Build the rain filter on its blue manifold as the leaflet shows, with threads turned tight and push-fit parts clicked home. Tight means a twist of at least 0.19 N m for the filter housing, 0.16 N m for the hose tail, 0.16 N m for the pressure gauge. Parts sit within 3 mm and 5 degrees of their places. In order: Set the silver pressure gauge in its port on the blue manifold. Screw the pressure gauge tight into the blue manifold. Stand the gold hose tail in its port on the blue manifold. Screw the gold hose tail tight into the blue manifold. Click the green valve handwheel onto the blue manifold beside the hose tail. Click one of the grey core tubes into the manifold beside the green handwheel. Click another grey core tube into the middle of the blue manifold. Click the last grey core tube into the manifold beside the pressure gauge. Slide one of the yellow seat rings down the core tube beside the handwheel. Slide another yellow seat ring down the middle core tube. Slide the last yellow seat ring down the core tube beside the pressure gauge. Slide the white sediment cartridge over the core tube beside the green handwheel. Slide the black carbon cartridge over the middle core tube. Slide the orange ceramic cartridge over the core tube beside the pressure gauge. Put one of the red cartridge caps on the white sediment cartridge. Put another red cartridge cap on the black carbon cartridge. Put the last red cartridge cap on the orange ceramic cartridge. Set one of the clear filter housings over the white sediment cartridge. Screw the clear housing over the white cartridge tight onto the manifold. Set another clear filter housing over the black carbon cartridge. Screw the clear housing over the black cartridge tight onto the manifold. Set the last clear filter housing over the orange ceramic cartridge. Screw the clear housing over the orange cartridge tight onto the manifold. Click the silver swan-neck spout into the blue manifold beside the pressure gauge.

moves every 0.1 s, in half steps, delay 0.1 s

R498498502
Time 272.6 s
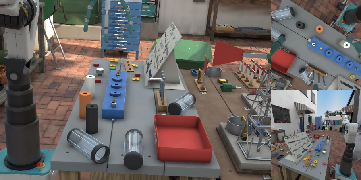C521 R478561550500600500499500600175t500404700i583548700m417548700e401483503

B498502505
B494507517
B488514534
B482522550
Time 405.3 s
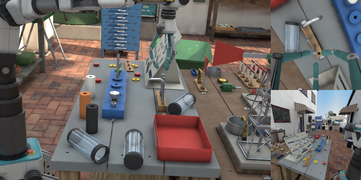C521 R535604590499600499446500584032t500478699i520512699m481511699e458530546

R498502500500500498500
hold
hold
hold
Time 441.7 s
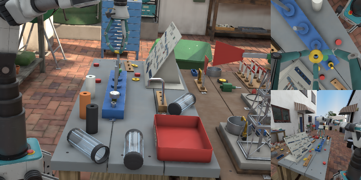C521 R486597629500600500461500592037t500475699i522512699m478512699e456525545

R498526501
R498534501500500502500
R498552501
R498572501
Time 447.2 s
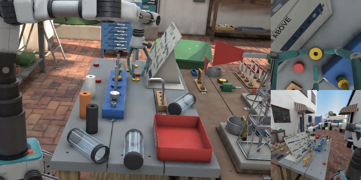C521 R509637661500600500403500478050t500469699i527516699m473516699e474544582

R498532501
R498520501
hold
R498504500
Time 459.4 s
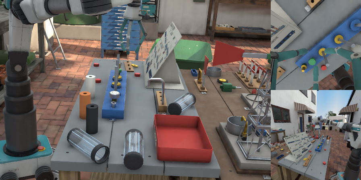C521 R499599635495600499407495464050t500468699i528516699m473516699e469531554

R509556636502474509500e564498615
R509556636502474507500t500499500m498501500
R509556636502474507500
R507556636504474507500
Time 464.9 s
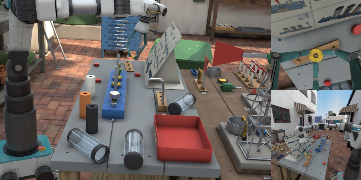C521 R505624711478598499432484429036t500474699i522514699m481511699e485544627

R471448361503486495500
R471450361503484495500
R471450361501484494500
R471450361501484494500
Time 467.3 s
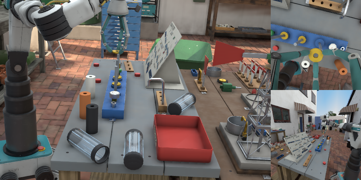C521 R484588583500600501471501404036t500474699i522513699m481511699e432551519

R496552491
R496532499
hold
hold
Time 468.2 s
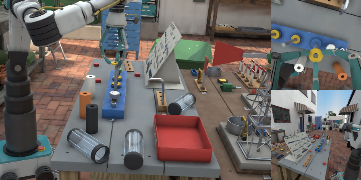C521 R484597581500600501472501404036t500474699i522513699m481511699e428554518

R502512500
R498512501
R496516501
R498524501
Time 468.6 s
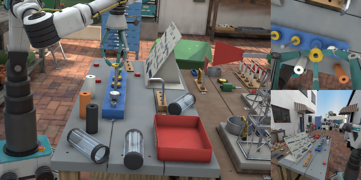C521 R485600581501600503471503404036t500474699i522513699m481511699e427555517

R498540501
R497560503
R496578501
R496590501
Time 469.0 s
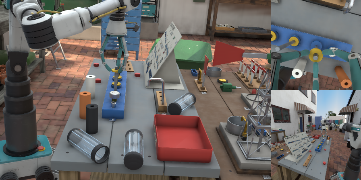C521 R485608581501600503472503404036t500474699i522513699m481511699e425556517

R496594501e477516494
R498588501e483516496
R498576501
R498558501
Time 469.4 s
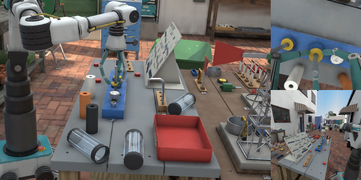C521 R485623581500600503471503404036t500474699i522513699m481511699e423558516

R496540501
R496522501
hold
hold
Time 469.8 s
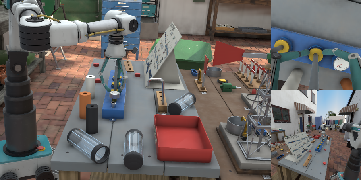C521 R485628581501600503472503404036t500474699i522513699m481511699e422558516

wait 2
Rt500502500i499499500m500499500
Rt500499500i500500501m500500501
Ri501500500m499501500
Rt500498500i501500500m498501500
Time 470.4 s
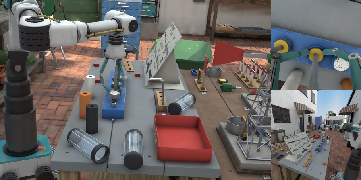C521 R485628581501600503472503404037t500474699i523514700m480511699e422558516

Rt500498500i502501500m498502500
Rt500497500i503502500m497502500
Rt500492500i507504500m491506500
Ri507504499m490505500
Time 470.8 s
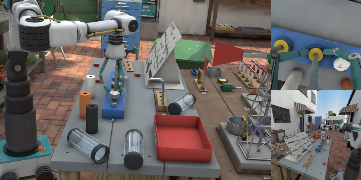C521 R485628581501600503472503404043t500470699i525515700m478513699e422558516

Rt500495500m492504500
hold
R498486501i501500500
R498466501
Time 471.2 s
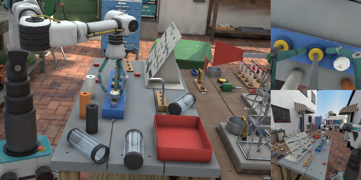C521 R485628581501600503472503404059t500464699i531519699m469517699e422558516

R498434501m500501500
R498400501
R498376501
R498360501
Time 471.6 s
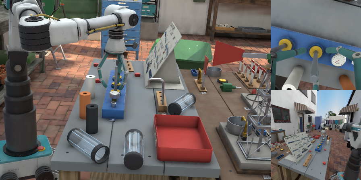C521 R485618581501600503472503404059t500464699i532518699m469518699e423557516

R493360504500500500500
R483370510
R465406518
R444452527498500501500
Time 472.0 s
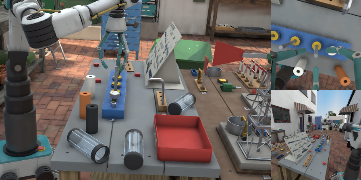C521 R484597582501600503471503404059t500464699i532518699m469518699e428554518

R425506535e484514496
R411550541496500501500e473524493
R406578544e464528489
R406590544498500501500e463528491
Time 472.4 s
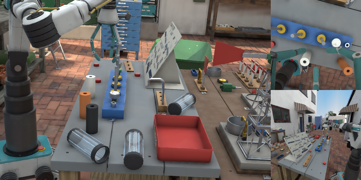C521 R473598587501600501471501404059t500464699i532518699m469518699e425556517

R415584540
R432568532500500502500
R453544523500500502500
hold
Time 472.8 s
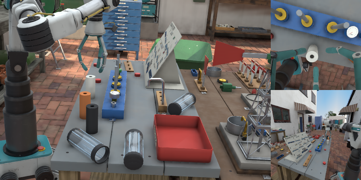C521 R460611593500600500471500404059t500464699i532518699m469518699e422558516

hold
R495500503
hold
R498498501
R498502501
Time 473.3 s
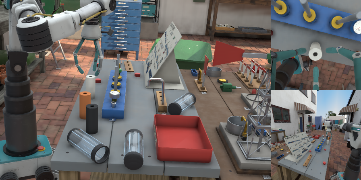C521 R458613594500600500471500404059t500464699i532518699m469518699e422558516

R495518503
R493538502500500498500
R493558502
R496568501
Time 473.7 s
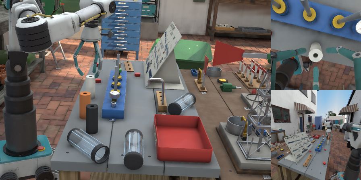C521 R458618594500600500471500404059t500464699i532518699m469518699e420559515

R498560501
R498546501
R498526501
hold
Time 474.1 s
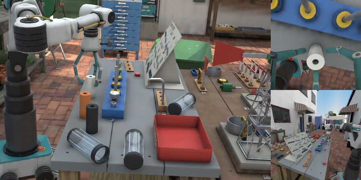C521 R458626594500600500471500404059t500464699i532518699m469518699e419559515

hold
R498500501
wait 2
Rt500505500i496497500m504497500
Rt500511500i491495500m509495500
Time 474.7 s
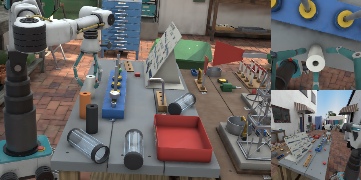C521 R458627594500600500471500404059t500464699i532518699m469518699e418559515

Rt500512500i490494500m510494500
Rt500512500i490494500m510494500
Rt500501500i498499500m502499500
Rt500505498i492496498m507496498
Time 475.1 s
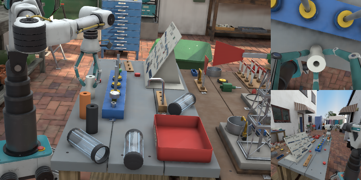C521 R458627594500600500471500404038t500476700i523513700m477513700e418559515

Rt500510496i486492495m514492495
Rt500513496i483490494m516491494
R497486503e491510496
R497468503t500511497m516492495e496508499
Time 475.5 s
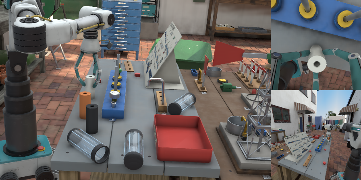C521 R458627594500600500471500404036t500477698i522513699m478512699e418559515

R500440506e506506501
R505412512
R520394528
R539388551
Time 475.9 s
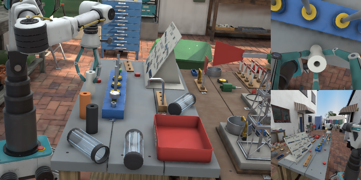C521 R458618595501600500471501404036t500477698i522513699m478512699e422558516

R555392574
R565396587
R568398591
R569398592
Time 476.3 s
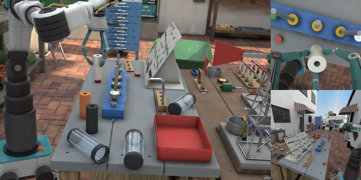C521 R467601605500600500471500404036t500477698i522513699m478512699e442546525

R569398592500500500500
R570400592e584426583
R564412589e571432580
R558432581e557444574
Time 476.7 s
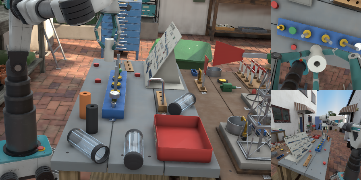C521 R479586619500600500472500404036t500477698i522513699m478512699e457533539

R544462561e537466549
R526498537
R512516518
Rt500510497i483491494m516493495
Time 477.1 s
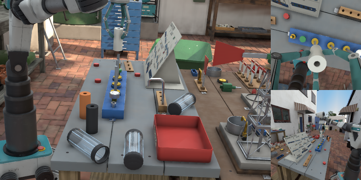C521 R486581629500600500471500404036t500477698i522513699m478512699e462529546

R498508501
hold
hold
hold
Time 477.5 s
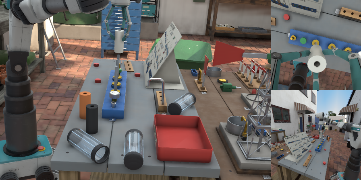C521 R486583629500600500472500404036t500477698i522513699m479513699e463529546

R499502506498500501500
R498508508496500501500
R498512508
R499514506
R497516503
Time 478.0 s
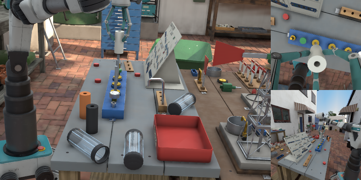C521 R486584630499600498471498404036t500477698i522513699m479513699e464529548

R498524501
R498542501
R498564501
R496586501
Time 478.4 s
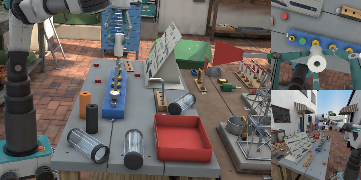C521 R486589630499600498471498404036t500477698i522513699m478513699e464532547

R498598501500500500500e497532487
R498598501m517494495
R498590500
R498570501
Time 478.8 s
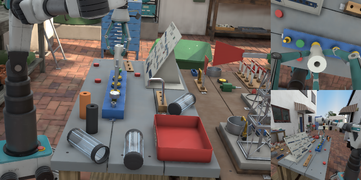C521 R486604630499600498471498404036t500477698i522513699m478513699e464536546

R498550500
R498528501
hold
hold
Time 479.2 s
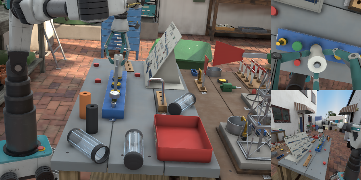C521 R486612630499600498471498404036t500477698i522513699m478513699e464538546

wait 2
Rt500504499i491495497m509496497
Rt500501500i500500501m500500501
Rt500499500i501500500m499500500
Rt500498500i501501500m499501500
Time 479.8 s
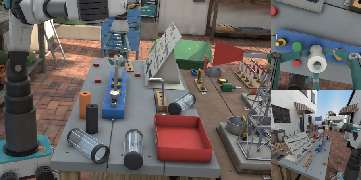C521 R486613630499600498471498404039t500477698i523514699m477514699e464539546

Ri502501499m499501499
Rt500497500i502501500m498501500
Rt500491500i507504500m493504500
Rt500490501
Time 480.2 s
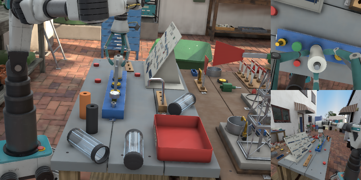C521 R486613630499600498471498404044t500474698i525515699m475515699e464539546

hold
Rt500497501
R498484501
R498464501t500499500
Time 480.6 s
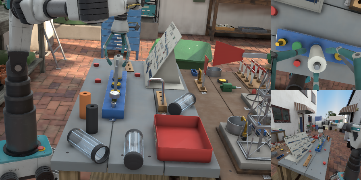C521 R486613630499600498471498404059t500464699i531518699m469518699e464539546

R498430500
R497398497
R494382482e483472487
R490386458e468476471
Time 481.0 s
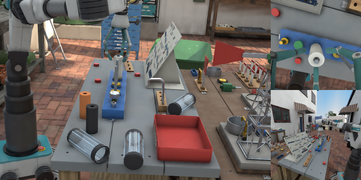C521 R486602629499600498471498404059t500464699i531518699m469518699e463535545

R484412426
R479450396
R476486374
R475512362500500500500
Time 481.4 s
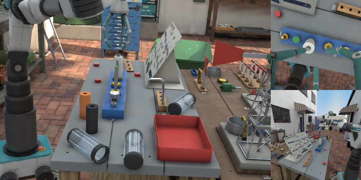C521 R485589618499600498471498404059t500464699i531518699m469518699e454537535

R474524357
R473530355500500500500
R473534355
R474534357
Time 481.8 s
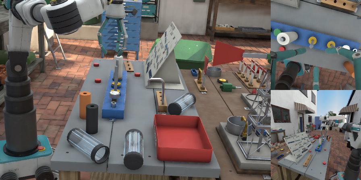C521 R481593595500600499471499404059t500464699i531518699m469518699e436549522

R474534357
R474534357500500500500
R474534357e373546466
R472534357e366522468
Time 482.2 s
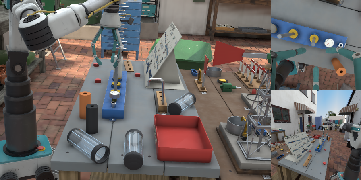C521 R478599572499600500472500404059t500464699i531518699m469518699e416560514

R472532357
R473532355
R475532355
R475532355e387426492
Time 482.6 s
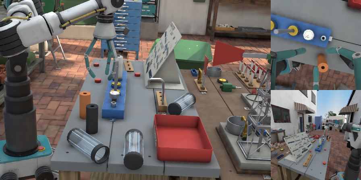C521 R474605549499600500472500404059t500464699i531518699m469518699e397562511

R476532358e394416496
R474530359e414424499
R478528368499500498500
R482520399
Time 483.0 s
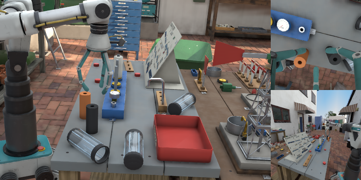C521 R470610527499600500472500404059t500464699i531518699m469518699e383552511

R486514433
R490506465
hold
hold
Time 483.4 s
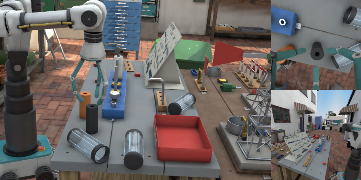C521 R468613516500600501472501404059t500464699i531518699m469518699e379551511

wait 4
R500498502
R501498502
hold
hold
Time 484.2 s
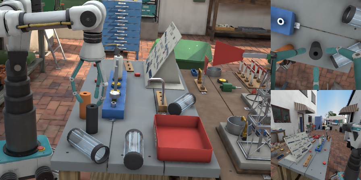C521 R469613516500600500472500404059t500464699i531518699m469518699e380551511

hold
hold
R497516503
R497538503
R497560503e496516501
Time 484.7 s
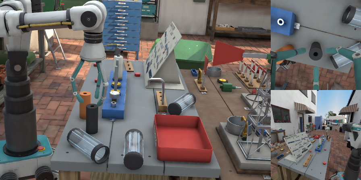C521 R469614516500600500472500404059t500464699i531518699m469518699e379552511

R498568501500500498500
R498560501
R500546502
R497526503
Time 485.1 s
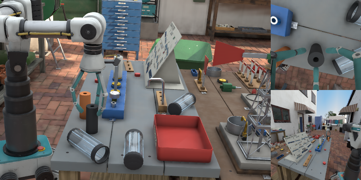C521 R469624516500600500472501404059t500464699i531518699m469518699e378554511

hold
hold
hold
R500498502
